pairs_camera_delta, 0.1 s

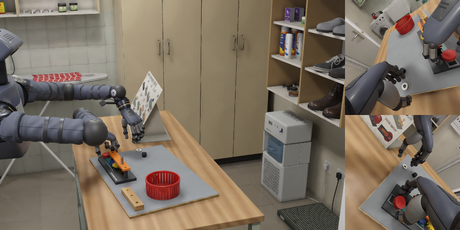R -291 171 1919, 1 95 30, 86 -16 49, 42, tips 15 18 125, 24 75 126, 6 74 125, -9 40 59, -22 40 54. L -194 107 2019, 1 95 32, -66 -23 71, 45, tips 15 -17 124, 21 -77 126, 4 -77 125, -12 -78 122, -27 -80 109. Base. Camera 828, -1 -95 -32

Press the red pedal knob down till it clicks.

R: position x=+0 y=+0 z=+0 grip=+1 thumb thumb_x=+0 thumb_y=+0 thumb_z=+0 index index_x=-1 index_y=+1 index_z=+0 middle middle_x=+0 middle_y=+1 middle_z=+0 ring ring_x=-1 ring_y=+1 ring_z=+4 little little_x=+1 little_y=-2 little_z=+3 | L: position x=+0 y=+0 z=+0 grip=+1 thumb thumb_x=+0 thumb_y=+1 thumb_z=+0 index index_x=+0 index_y=+0 index_z=+0 middle middle_x=+0 middle_y=-1 middle_z=+0 | base forward=+0 left=+0 turn_left=+0.0
